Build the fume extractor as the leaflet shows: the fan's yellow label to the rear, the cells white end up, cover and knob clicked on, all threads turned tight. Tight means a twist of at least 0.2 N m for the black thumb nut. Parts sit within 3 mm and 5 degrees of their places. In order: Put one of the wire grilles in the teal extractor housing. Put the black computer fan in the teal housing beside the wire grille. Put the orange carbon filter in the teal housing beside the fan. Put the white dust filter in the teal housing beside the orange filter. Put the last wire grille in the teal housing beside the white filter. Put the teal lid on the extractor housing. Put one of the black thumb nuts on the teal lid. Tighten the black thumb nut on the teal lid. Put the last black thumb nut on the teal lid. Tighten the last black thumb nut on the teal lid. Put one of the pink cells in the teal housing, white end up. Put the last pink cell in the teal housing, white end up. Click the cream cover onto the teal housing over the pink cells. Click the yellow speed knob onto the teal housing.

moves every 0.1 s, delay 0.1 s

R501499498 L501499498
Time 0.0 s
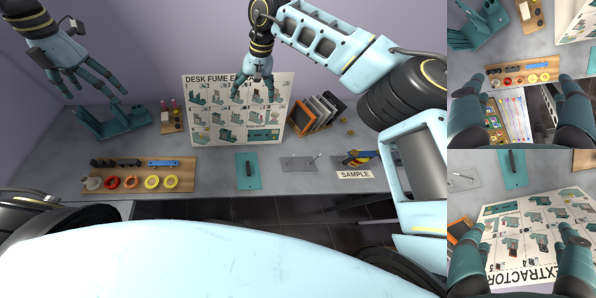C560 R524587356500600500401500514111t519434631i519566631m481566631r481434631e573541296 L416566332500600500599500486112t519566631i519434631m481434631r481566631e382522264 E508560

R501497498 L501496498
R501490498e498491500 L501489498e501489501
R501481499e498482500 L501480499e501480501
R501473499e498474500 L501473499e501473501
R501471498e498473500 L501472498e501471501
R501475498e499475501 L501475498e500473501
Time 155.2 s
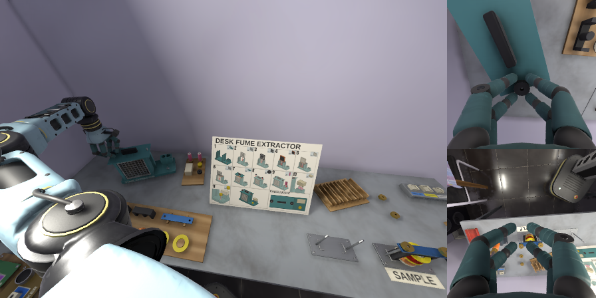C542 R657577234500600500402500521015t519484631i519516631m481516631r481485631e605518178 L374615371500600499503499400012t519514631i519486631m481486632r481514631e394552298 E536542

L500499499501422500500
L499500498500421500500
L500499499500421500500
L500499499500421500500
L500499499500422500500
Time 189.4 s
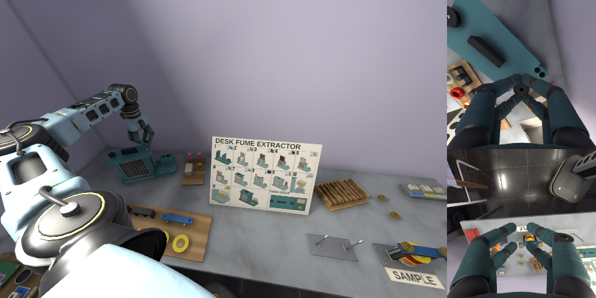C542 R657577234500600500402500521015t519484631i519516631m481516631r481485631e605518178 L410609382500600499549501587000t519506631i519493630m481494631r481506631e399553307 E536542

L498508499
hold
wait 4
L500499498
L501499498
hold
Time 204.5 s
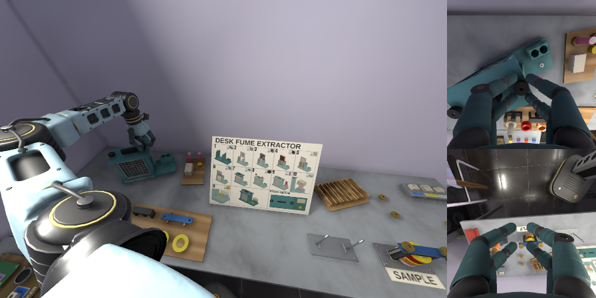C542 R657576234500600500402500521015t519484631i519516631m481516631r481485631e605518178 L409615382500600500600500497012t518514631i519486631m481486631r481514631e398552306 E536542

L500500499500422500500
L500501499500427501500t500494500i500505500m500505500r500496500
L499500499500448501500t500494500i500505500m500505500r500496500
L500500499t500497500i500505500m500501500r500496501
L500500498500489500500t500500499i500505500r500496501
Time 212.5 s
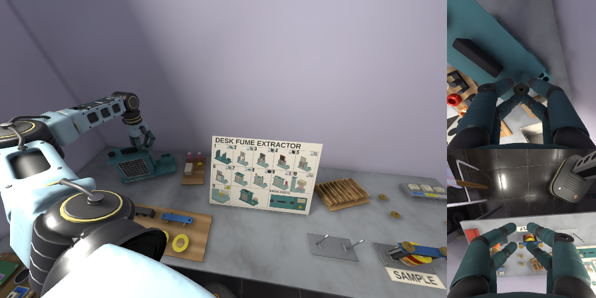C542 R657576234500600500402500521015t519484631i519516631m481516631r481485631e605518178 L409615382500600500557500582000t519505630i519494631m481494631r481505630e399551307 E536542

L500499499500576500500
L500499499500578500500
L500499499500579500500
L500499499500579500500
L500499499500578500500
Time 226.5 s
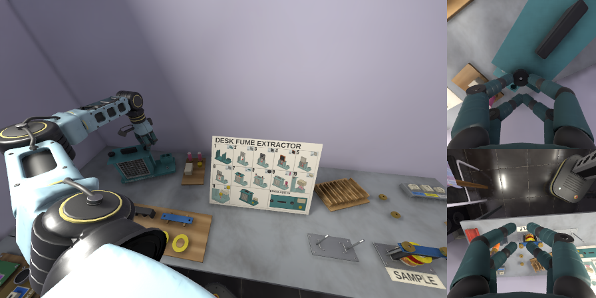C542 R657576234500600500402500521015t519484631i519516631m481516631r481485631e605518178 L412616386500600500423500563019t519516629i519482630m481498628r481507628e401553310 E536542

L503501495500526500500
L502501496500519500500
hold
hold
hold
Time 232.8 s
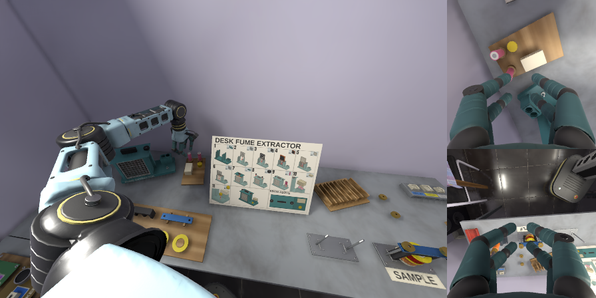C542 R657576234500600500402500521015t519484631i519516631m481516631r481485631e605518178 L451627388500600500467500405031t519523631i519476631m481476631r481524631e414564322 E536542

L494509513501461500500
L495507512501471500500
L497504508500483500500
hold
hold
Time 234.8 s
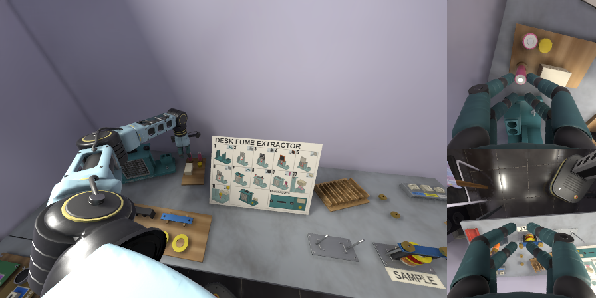C542 R657576234500600500402500521015t519484631i519516631m481516631r481485631e605518178 L449638394500600500522500403016t519514632i519482632m481487631r481513631e419569324 E536542

Lm500505500r500495500
Lm500505500r500495500
Lm500505500r500495500
Lt500496499i500504499m500503499r500497499
Lt500490496i500514495m500512494r500488494
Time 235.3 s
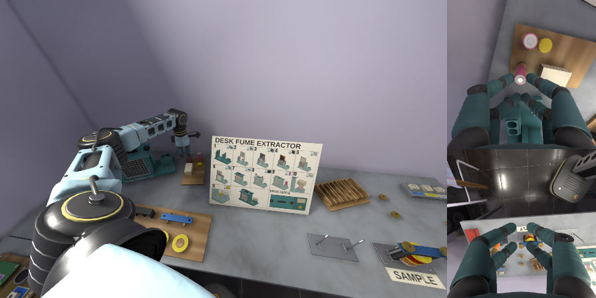C542 R657576234500600500402500521015t519484631i519516631m481516631r481485631e605518178 L449638394500600500522500403017t519514632i519482631m481493631r481507631e419569324 E536542

Lt500484493i500522490m500520488r500480488
Lt500484493i500524489m500522487r500479487
Lt500484493i500524489r500479487
Li500524489
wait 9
L499488499
L499477498500501500500
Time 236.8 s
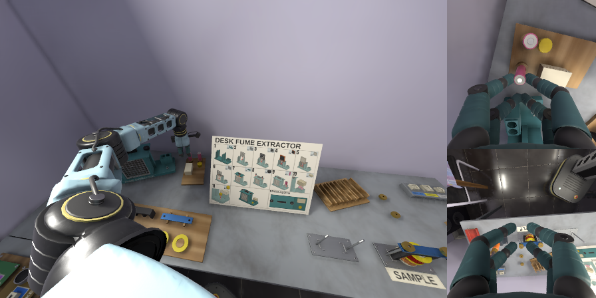C542 R657576234500600500402500521015t519484631i519516631m481516631r481485631e605518177 L449638394500600500522500403012t519512631i519483631m481494630r481505630e419569324 E536542

L495465494500505500500
L491460490500511500500
L485463486500523499500
L480470483499535499500
L478479484499545499500
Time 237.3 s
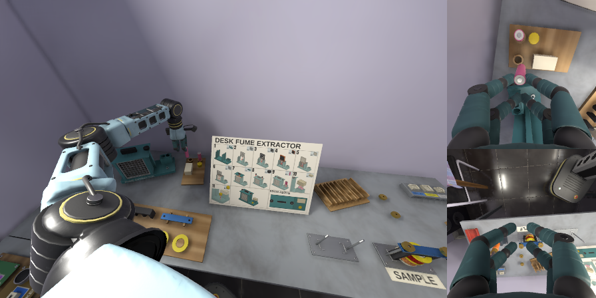C542 R657576234500600500402500520015t519484631i519516631m481516631r481485631e605518177 L446625391500600501507501400012t519512631i519483631m481494630r481505630e414564322 E536542

L478486486499551500500
L479490490499554500500
L481492492499555500500
L481493495500556499500
L482493498500556499500
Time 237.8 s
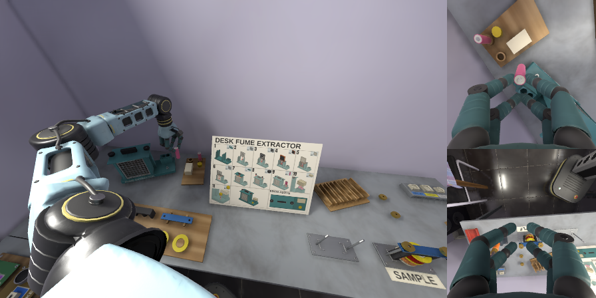C542 R657576234500600500402500521015t519484631i519516631m481516631r481485631e605518178 L438620386501600500439500421012t519512631i519483631m481494630r481505630e407559317 E536542

L482492500500556499500
L483493502500556500500
L483493505500556500500
L483493508500556499500
L481494511500555499500
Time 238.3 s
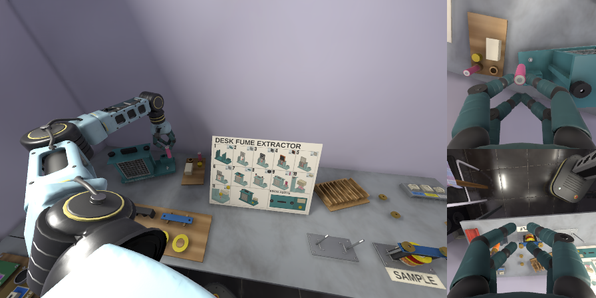C542 R657576234500600500402500521015t519484631i519516631m481516631r481485631e605518178 L431617387501600499401501488012t519512631i519483631m481494630r481505630e405557315 E536542

L480497514500553499500
L481503517500547499500e513506512
L483510517500539500500
L487515515501527500500
L492518510501516500500
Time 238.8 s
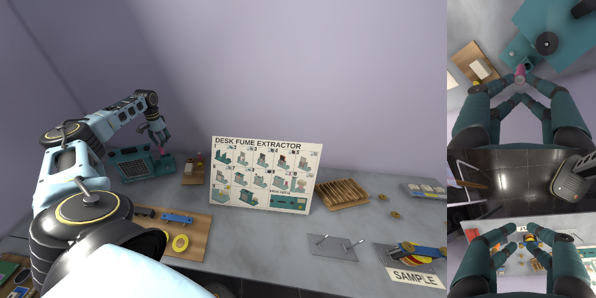C542 R657576234500600500402500521015t519484631i519516631m481516631r481485631e605518178 L423618394502600497415503552012t519512631i519483631m481494630r481505630e410560319 E536542

L496514505
hold
L499502499
hold
hold
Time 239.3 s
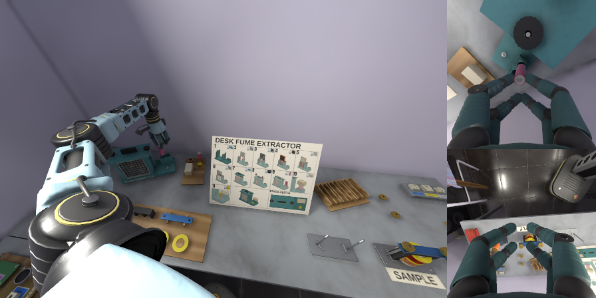C542 R657576234500600500402500521015t519484631i519516631m481516631r481485631e605518178 L421623396502600498420503561012t519512631i519483631m481494630r481505630e412562321 E536542

L500500499
L500501499
L501503499
L500504499
L500505499
L500506499t499486493i500525488
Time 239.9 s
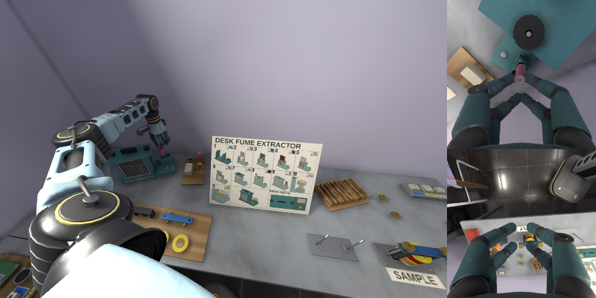C542 R657576234500600500402500521015t519484631i519516631m481516631r481485631e605518178 L422624396502600498420503560012t519512631i519483631m481494630r481505630e412562321 E536542

L500506499
L500506499
L500505499
hold
hold
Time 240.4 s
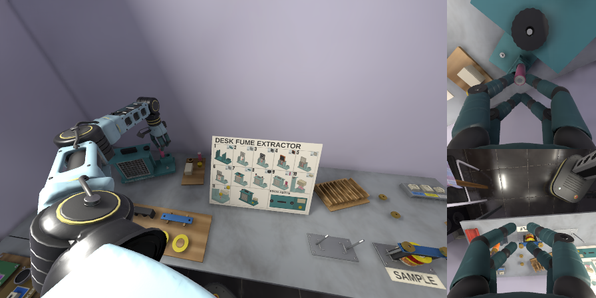C542 R657576234500600500402500521015t519484631i519516631m481516631r481485631e605518178 L422626396502600498420503560012t518512630i519483631m481494630r481505630e413563321 E536542

hold
hold
L500509498
L499519498
L499524499
L500523499t500489496i500519492m500516491r500484491
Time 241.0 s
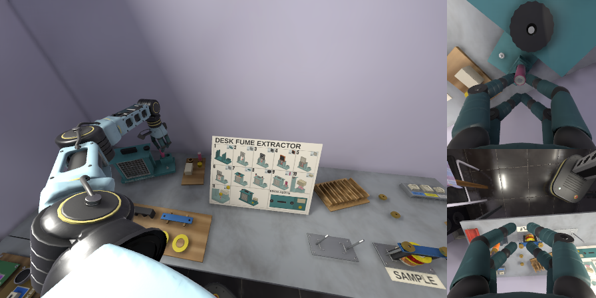C542 R657576234500600500402500521015t519484631i519516631m481516631r481485631e605518178 L422629396502600498420503560012t518512630i519483631m481494630r481505630e413564322 E536542

L500516499500500500500t500496499i500507498m500506498r500494498
Lt500501500i500499500m500499500r500501500
Lt500503500i500497500m500497500r500503500
Lt500505500i500495500m500495500r500505500
Lt500510500i500490500m500487500r500514500
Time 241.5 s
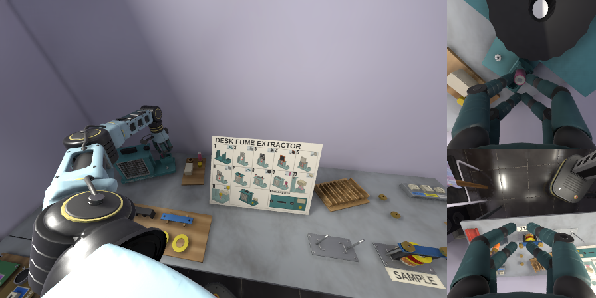C542 R657576234500600500402500521015t519484631i519516631m481516631r481485631e605518178 L422636396502600497420503560016t518514631i519481631m481492631r481507631e415566322 E536542

Lt500508500i500492500m500487500
Lt500504500i500498500r500511500
Li500503500
hold
Li500503500
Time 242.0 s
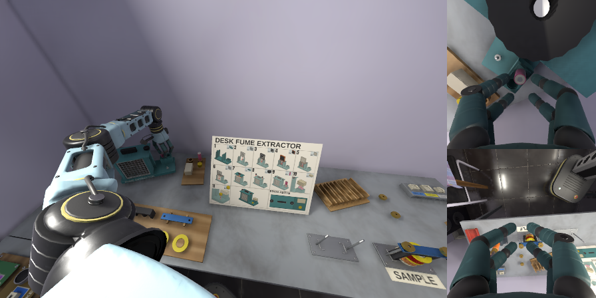C542 R657576234500600500402500521015t519484631i519516631m481516631r481485631e605518178 L422636396502600497420503560031t518522631i519475631m481479631r481521631e415566322 E536542

hold
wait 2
L500488499
L500476499
L502460497500498500500
L505451494500495500500
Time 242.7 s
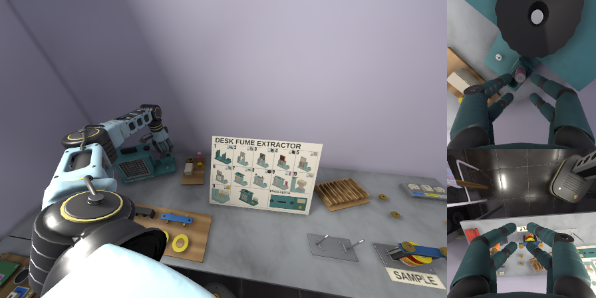C542 R657576234500600500402500521015t519484631i519516631m481516631r481485631e605518177 L422633396502600497420503560028t518522631i519478631m481479631r481522631e414565322 E536542

L512450488500485500500
L518455483500474501500
L524466480500462501500
L526476480499454501500
L527485483499448501500
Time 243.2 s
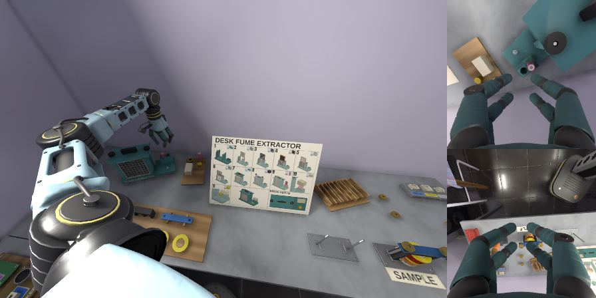C542 R657576234500600500402500521015t519484631i519516631m481516631r481485631e605518178 L427615392501600498408502539028t518522631i519478631m481479631r481522631e408559318 E536542

L526491486499446500500
L525494489500445500500
L523496491500445500500
L522497493500444501500
L522497495500444501500
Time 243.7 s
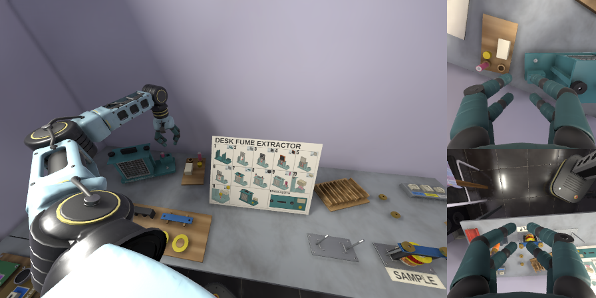C542 R657576234500600500402500521015t519484631i519516631m481516631r481485631e605518178 L437611386501600499406500466028t518522631i519478631m481479631r481522631e407557316 E536542

L522498498500444500500
L523498499500445500500
L523497501500445500500
L524497503500445500500e513505511
L525497505500445501500e517505513
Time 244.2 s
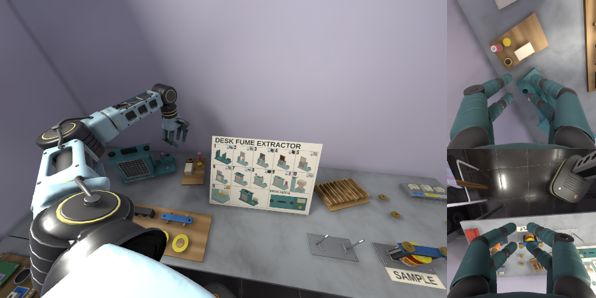C542 R657576234500600500402500521015t519484631i519516631m481516631r481485631e605518178 L447610386500600499458500409028t518522631i519478631m481479631r481522631e410559319 E536542

L527497508500445501500
L528497511501449501500
L528497512501455500500
L525498512501466500500
L520498510501476500500
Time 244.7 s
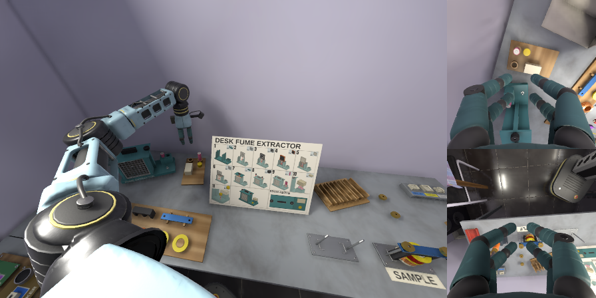C542 R657576234500600500402500521015t519484631i519516631m481516631r481485631e605518178 L458609390500600499530499405028t518522631i519478631m481479631r481522631e418562325 E536542

L512498507501486500500
hold
hold
hold
hold
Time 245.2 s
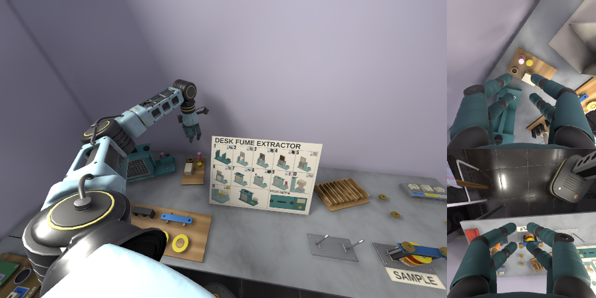C542 R657576234500600500402500520015t519484631i519516631m481516631r481485631e605518177 L463608393500600500550500413028t518522631i519478631m481479631r481522631e423563328 E536542

L500510499
L500521499
L500533499
L499539499
L499543499
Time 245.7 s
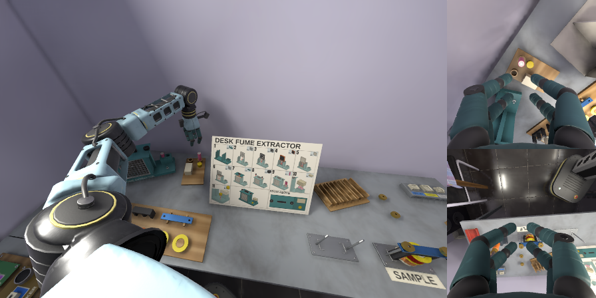C542 R657576234500600500402500521015t519484631i519516631m481516631r481485631e605518178 L463616393500600500550500413028t518522631i519478631m481479631r481522631e423565328 E536542

L499543499
L500537499
L500528498
L499517499
L499508499
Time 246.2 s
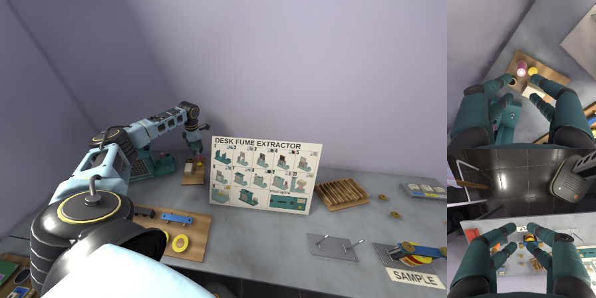C542 R657576234500600500402500521015t519484631i519516631m481516631r481485631e605518177 L463630393500600500550500413028t518522631i519478631m481479631r481522631e424570327 E536542

hold
hold
hold
L500506499
L500513499e502501500
L499517499
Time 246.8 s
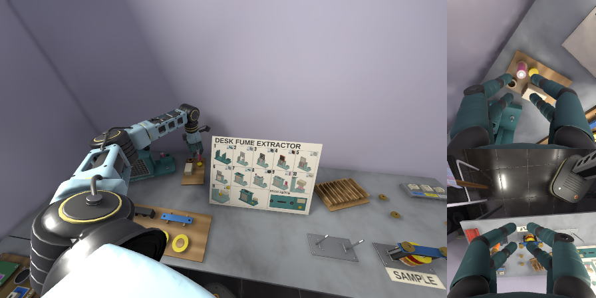C542 R657576234500600500402500521015t519484631i519516631m481516631r481485631e605518178 L463633393500600500550500413028t518522631i519478631m481479631r481522631e424571327 E536542

L499516499t500495500i500505500m500504500r500496500
L499511499
L500505499501500499500t500495500r500496500
L500501499t500495500i500505500m500504500r500496500
Lt500495500i500504500m500504500r500496500
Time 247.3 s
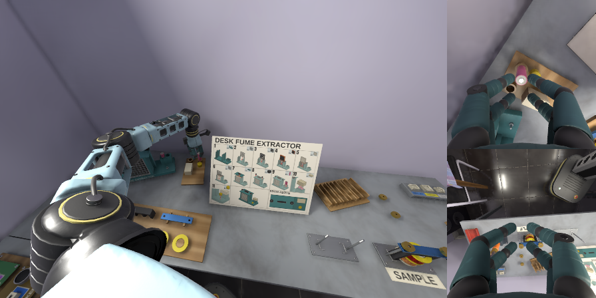C542 R657576234500600500402500521015t519484631i519516631m481516631r481485631e605518177 L463638393500600500550500413018t518517631i519482631m481482631r481518631e425571327 E536542

Lt500495500i500505500r500496500
Lt500501500i500499500m500504500r500496500
Lm500504500r500496500
Lr500496500
Lm500504500r500496500
Lm500504501r500496501
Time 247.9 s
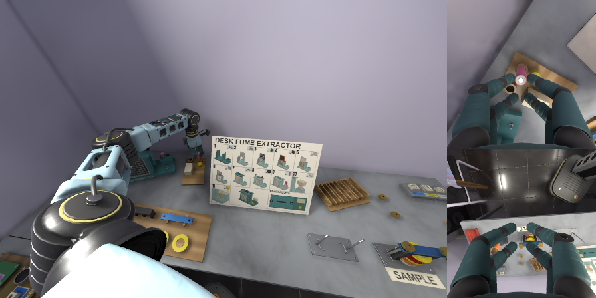C542 R657576234500600500402500521015t519484631i519516631m481516631r481485631e605518178 L463638393501600501550500413018t518516631i519482631m481488631r481512631e424571327 E536542

Lr500496501
Lm500504500r500495500
Lt500499499i500502499m500501499r500498499
Lt500492497i500511496m500510495r500490495
Lt500495500i500505500m500504500r500497500
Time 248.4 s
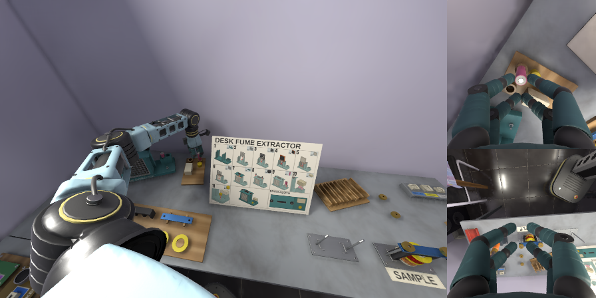C542 R657576234500600500402500521015t519484631i519516631m481516631r481485631e605518177 L463638393501600501550500413018t518516631i519482631m481492631r481507631e424571327 E536542

Lt500498500i500504499m500504499r500496499
Lt500493497i500513495m500512494r500487494
Lt500487494i500522490m500520488r500479488
Lt500486493i500524489m500522487r500477486
Lt500485494i500524489m500522487r500477486
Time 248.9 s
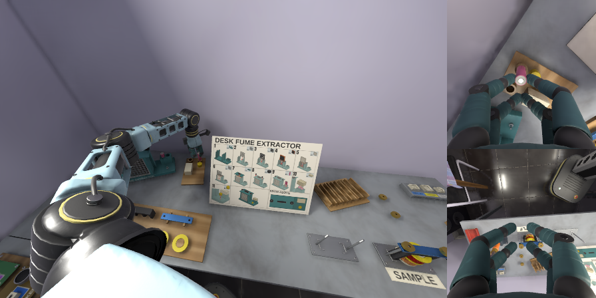C542 R657576234500600500402500521015t519484631i519516631m481516631r481485631e605518178 L463638393501600501550500413013t518513630i519484631m481494630r481505631e424571327 E536542

hold
hold
hold
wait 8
L499489499
L498477499499501501500
